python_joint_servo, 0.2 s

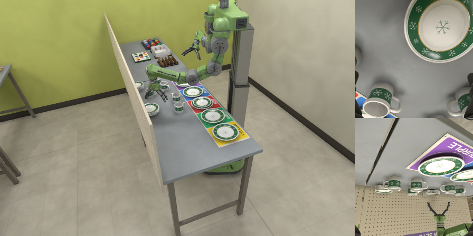R joints 81 0 75 17 141 162 -106, 262 -537 974, 41 52 -74, -79 62 0, 126, tips 18 -101 127, 18 102 128, -18 102 128, -18 -102 129. L joints -5 10 41 58 125 142 -73, 560 154 942, -1 0 -100, 92 -38 -1, 126, tips 18 85 140, 18 -85 140, -18 -85 140, -18 85 140. Torso joints 785. Base. Camera 303 1685 1919, 5 -79 -61, -100 -1 -7
right.servo_j([1.410, -0.006, 1.302, 0.293, 2.465, 2.831, -1.856])
right.gripper.move(0.126)
right.move_thumb(0.018, -0.101, 0.127)
right.move_index(0.018, 0.102, 0.128)
right.move_middle(-0.018, 0.102, 0.128)
right.move_ring(-0.018, -0.102, 0.129)
left.servo_j([-0.087, 0.174, 0.714, 1.019, 2.179, 2.473, -1.269])
left.gripper.move(0.126)
left.move_thumb(0.018, 0.085, 0.140)
left.move_index(0.018, -0.085, 0.140)
left.move_middle(-0.018, -0.085, 0.140)
left.move_ring(-0.018, 0.085, 0.140)
torso.move(0.785)
base.move(0.000, 0.000, 0.000)

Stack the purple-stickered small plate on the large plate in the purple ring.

right.servo_j([1.410, -0.005, 1.303, 0.290, 2.464, 2.831, -1.857])
right.move_index(0.018, 0.102, 0.129)
right.move_middle(-0.018, 0.102, 0.129)
left.servo_j([-0.068, 0.400, 0.533, 0.885, 2.312, 2.282, -1.254])
